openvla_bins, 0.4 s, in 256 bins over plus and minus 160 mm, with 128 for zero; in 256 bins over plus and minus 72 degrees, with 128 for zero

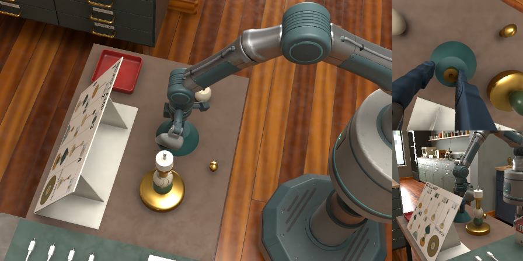R -56 2 1612, -8 48 88, -10 87 -48, 48. Base. Camera 2241, 8 -48 -88

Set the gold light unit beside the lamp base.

130 114 96 128 128 128 137 128 128 128
